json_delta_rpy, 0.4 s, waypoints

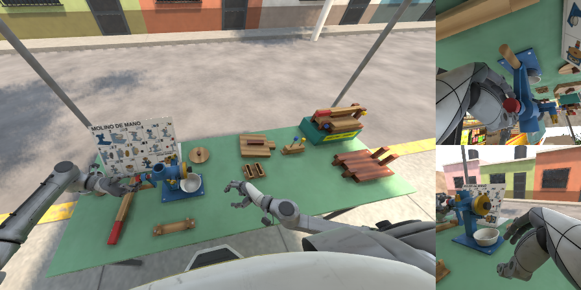R 363 -121 122, 17 67 -72, 93 14 34, 46, tips 13 19 134, 26 82 135, 7 82 136, -11 43 71. L 512 279 168, 9 -97 24, 36 25 90, 24, tips 15 -29 134, 26 -69 135, 7 -70 135, -11 -43 65. Base. Head -12 49. Camera 130 -15 762, 64 -13 -75, -20 -98 0

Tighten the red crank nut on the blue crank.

{"right": {"position": {"x": 0.2, "y": 0.0, "z": -0.1}, "thumb": {"thumb_x": 0.2, "thumb_y": 0.1, "thumb_z": 0.0}, "ring": {"ring_x": 0.0, "ring_y": 0.5, "ring_z": -0.4}}, "left": {"position": {"x": 0.5, "y": -0.5, "z": 0.4}, "rotation": {"roll": -1.3, "pitch": -54.3, "yaw": 1.1}, "grip": 0.10, "thumb": {"thumb_x": 0.0, "thumb_y": -12.5, "thumb_z": -3.0}, "index": {"index_x": -1.7, "index_y": 6.2, "index_z": -1.8}, "middle": {"middle_x": 0.1, "middle_y": 5.2, "middle_z": -1.9}, "ring": {"ring_x": 0.0, "ring_y": -1.2, "ring_z": -3.5}}, "base": {"forward": 0.0, "left": 0.2, "turn_left": 0.0}, "head": {"pan": 0.1, "tilt": 0.1}}
